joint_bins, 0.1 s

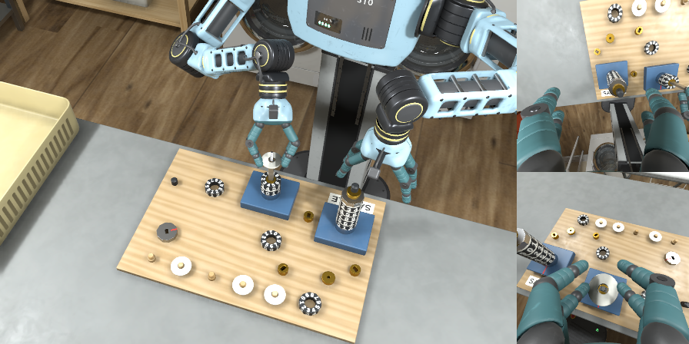R joints 42 27 -51 130 29 -95 132, 459 -22 180, 59 29 -75, 44 -90 0, 38, tips 19 -27 131, 19 27 131, -19 28 131, -19 -27 131. L joints 111 49 -96 100 -75 97 -38, 469 203 263, 0 0 -100, 0 -100 0, 112, tips 19 66 131, 19 -66 131, -19 -66 131, -19 66 131. Torso joints 731. Camera 1116 266 1111, -53 -26 -81, -44 90 0

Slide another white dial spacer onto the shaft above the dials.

125 129 126 127 125 132 128 87 128 128 128 128 128 128 128 127 128 128 128 128 128 128 128 128 128 128 128 255 128 128 128 128 128 128 128 128 128 128 128 128 128
